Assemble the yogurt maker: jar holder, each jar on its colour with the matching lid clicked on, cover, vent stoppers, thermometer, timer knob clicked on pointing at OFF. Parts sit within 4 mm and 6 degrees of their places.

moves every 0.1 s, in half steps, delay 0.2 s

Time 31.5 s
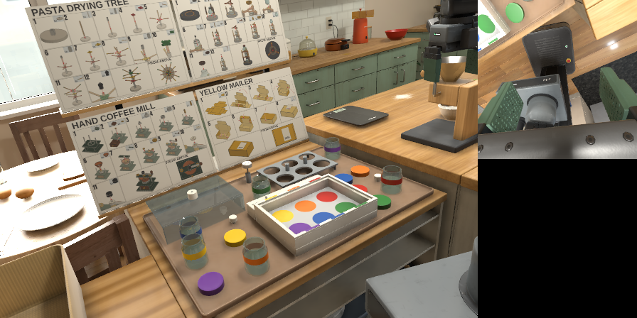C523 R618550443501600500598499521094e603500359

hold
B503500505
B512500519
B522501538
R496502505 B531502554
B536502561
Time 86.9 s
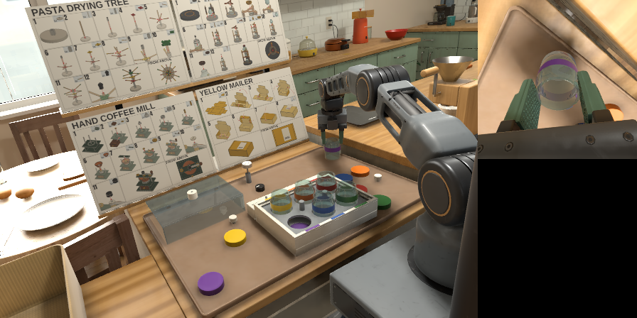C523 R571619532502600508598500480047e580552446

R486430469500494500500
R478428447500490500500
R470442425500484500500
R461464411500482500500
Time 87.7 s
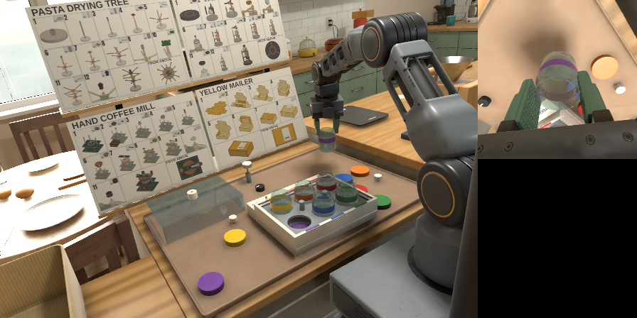C523 R560599506500600510600500499047e577520424

R459480404499480502500
R459480404500480500500
R459478404498480499500
R459478404497480500500
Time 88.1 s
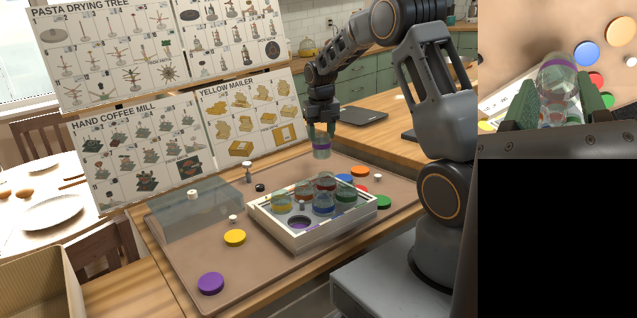C523 R551595485499600510599500514047e577509408

R459480404499480502500
R459480404500480500500
R457478405498480499500
R457478405497480500500
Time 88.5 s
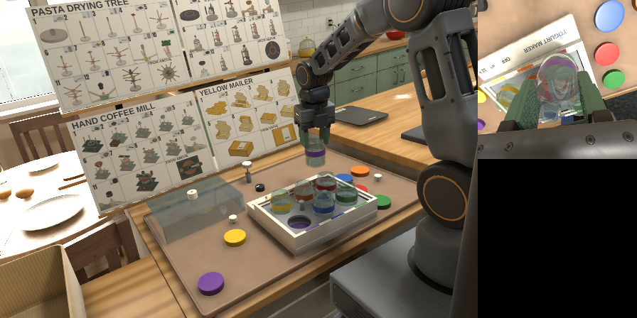C523 R542591464498600509596499529047e579503392

R457480405499480502500
R459480404499480502500
R459480404497480500500
R459488409497480500500
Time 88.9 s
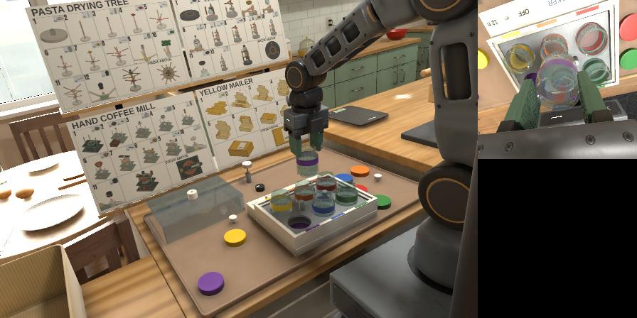C523 R533586443496600509590500543047e583500379

R465516422500484500500
R471546436500488500500
R481570462497492500500
R491578485
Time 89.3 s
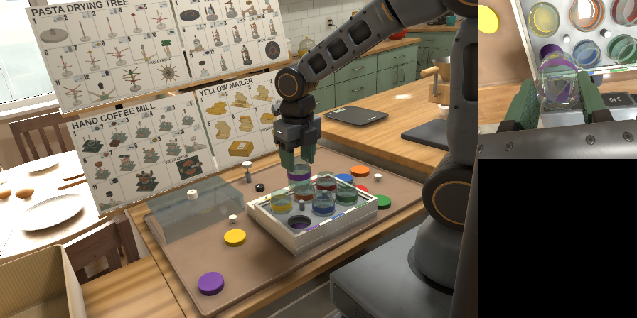C523 R525591425496600508584499555047e586499375

R497568498
R500550500
R500526500
hold
